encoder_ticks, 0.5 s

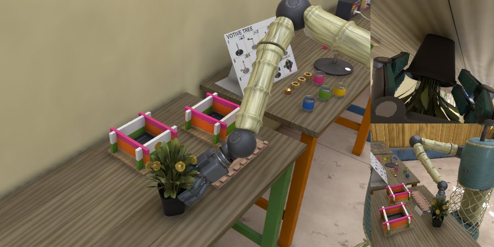R joints 104 18 54 119 -160 -44 100, 676 163 80, 57 53 -63, -69 73 -1, 88. Torso joints 649. Base. Camera 224 890 911, 43 -70 -57, -85 -52 0
3230,2257,2661,3406,226,1548,3189,88,649,0,0,2048

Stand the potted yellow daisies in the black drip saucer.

3237,2259,2663,3410,234,1551,3187,79,649,0,0,2048
